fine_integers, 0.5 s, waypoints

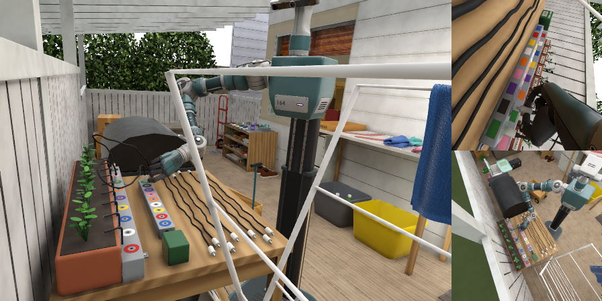R 497 -317 65, 60 -67 -44, 75 66 1, 1, tips 17 35 106, 21 57 107, 6 45 62, -10 43 56, -22 42 51. Base. Camera 1053 484 421, -76 -61 -25, -64 77 6
49720,-31686,6478,8528,18804,-5162,118,1691,3512,10597,2100,5746,10692,616,4514,6223,-1000,4260,5610,-2189,4170,5111,0,0,0

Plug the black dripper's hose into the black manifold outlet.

50903,-32903,5961,8518,18632,-5145,0,1993,4873,9878,2091,4610,10082,619,4517,6214,-1018,4244,5580,-2139,4129,5137,-7,3,1
